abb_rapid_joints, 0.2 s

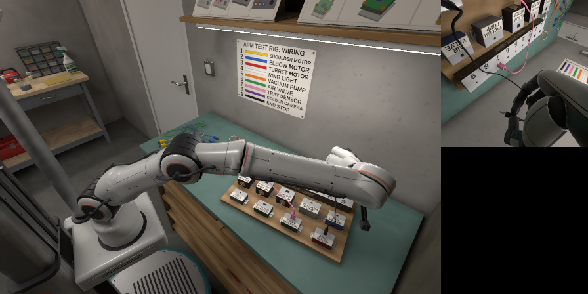R joints 42 52 49 36 89 144, 815 -372 198, 94 -4 -35, -9 93 -36, 0, tips 25 53 154, 29 78 157, 9 64 89, -15 62 79, -31 60 72. Torso joints 504. Base. Camera 169 -606 731, 38 70 -60, 85 -52 -7
MoveAbsJ [41.8,52.3,48.8,35.8,89.3,144.4], vmax, fine, tool0;
g_MoveTo 0.0;
Set_thumb [24.8,52.8,154.4];
Set_index [28.6,77.5,156.8];
Set_middle [9.4,64.1,89.2];
Set_ring [-14.7,61.5,79.1];
Set_little [-31.2,60.0,71.8];
Set_torso [504.2];
Set_base [0.0,0.0,0.0];

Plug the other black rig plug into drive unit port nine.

MoveAbsJ [42.1,58.7,43.4,38.6,94.0,153.4], vmax, fine, tool0;
Set_thumb [28.9,73.0,142.1];
Set_index [29.7,59.8,145.5];
Set_middle [9.4,64.1,89.3];
Set_ring [-15.0,61.8,78.5];
Set_little [-30.7,59.5,71.5];
Set_base [0.1,-0.2,0.0];
